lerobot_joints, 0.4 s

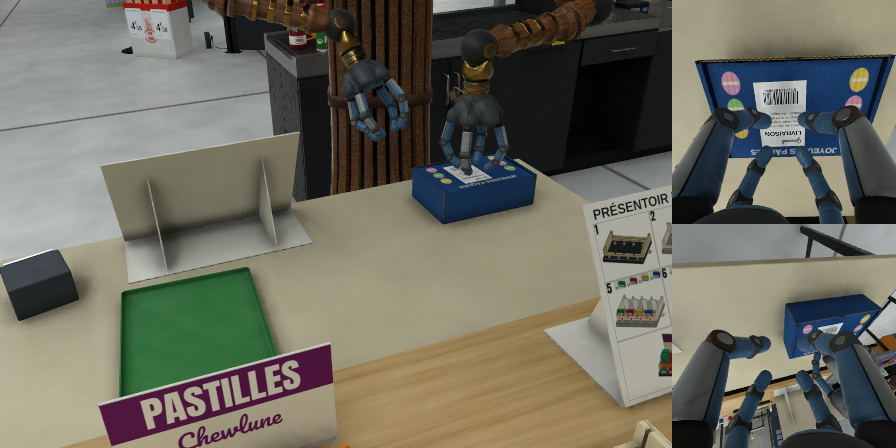R joints 43 85 -116 130 42 -52 40, 569 -9 190, 35 40 -85, 34 79 51, 60, tips 0 -40 179, 39 0 179, 0 40 179, -40 0 179. L joints 49 68 -100 105 64 -87 33, 640 199 117, 3 1 -100, -90 44 -2, 58, tips 0 40 179, 37 0 178, 0 -37 178, -38 0 178. Torso joints 439. Base. Camera 2031 -88 735, -87 -4 -49, -2 100 -5
{"right_j1.pos": 42.8, "right_j2.pos": 84.9, "right_j3.pos": -115.5, "right_j4.pos": 129.7, "right_j5.pos": 41.8, "right_j6.pos": -52.5, "right_j7.pos": 39.7, "right_grip.pos": 31, "right_thumb_x.pos": 0.0, "right_thumb_y.pos": -39.5, "right_thumb_z.pos": 178.9, "right_index_x.pos": 39.5, "right_index_y.pos": -0.1, "right_index_z.pos": 178.8, "right_middle_x.pos": 0.1, "right_middle_y.pos": 39.9, "right_middle_z.pos": 178.9, "right_ring_x.pos": -40.0, "right_ring_y.pos": -0.1, "right_ring_z.pos": 178.9, "left_j1.pos": 49.3, "left_j2.pos": 67.8, "left_j3.pos": -99.8, "left_j4.pos": 105.4, "left_j5.pos": 64.0, "left_j6.pos": -86.7, "left_j7.pos": 32.8, "left_grip.pos": 30, "left_thumb_x.pos": 0.0, "left_thumb_y.pos": 40.3, "left_thumb_z.pos": 178.9, "left_index_x.pos": 37.4, "left_index_y.pos": -0.3, "left_index_z.pos": 178.0, "left_middle_x.pos": -0.4, "left_middle_y.pos": -37.2, "left_middle_z.pos": 178.2, "left_ring_x.pos": -37.7, "left_ring_y.pos": -0.2, "left_ring_z.pos": 178.0, "t1.pos": 438.8, "forward.pos": 0.0, "left.pos": 0.0, "turn_left.pos": 0.0}

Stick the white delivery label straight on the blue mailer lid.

{"right_j1.pos": 42.9, "right_j2.pos": 84.9, "right_j3.pos": -115.5, "right_j4.pos": 129.8, "right_j5.pos": 41.6, "right_j6.pos": -52.5, "right_j7.pos": 39.8, "right_grip.pos": 31, "right_thumb_x.pos": 0.0, "right_thumb_y.pos": -39.3, "right_thumb_z.pos": 178.9, "right_index_x.pos": 39.9, "right_index_y.pos": -0.2, "right_index_z.pos": 178.8, "right_middle_x.pos": 0.2, "right_middle_y.pos": 40.0, "right_middle_z.pos": 178.9, "right_ring_x.pos": -40.0, "right_ring_y.pos": -0.1, "right_ring_z.pos": 178.9, "left_j1.pos": 60.6, "left_j2.pos": 70.1, "left_j3.pos": -99.4, "left_j4.pos": 117.6, "left_j5.pos": 65.1, "left_j6.pos": -86.4, "left_j7.pos": 33.0, "left_grip.pos": 31, "left_thumb_x.pos": 0.0, "left_thumb_y.pos": 41.0, "left_thumb_z.pos": 179.4, "left_index_x.pos": 40.0, "left_index_y.pos": -0.3, "left_index_z.pos": 178.6, "left_middle_x.pos": -0.3, "left_middle_y.pos": -39.7, "left_middle_z.pos": 178.8, "left_ring_x.pos": -40.1, "left_ring_y.pos": -0.2, "left_ring_z.pos": 178.5, "t1.pos": 438.9, "forward.pos": 0.0, "left.pos": -0.1, "turn_left.pos": 0.0}
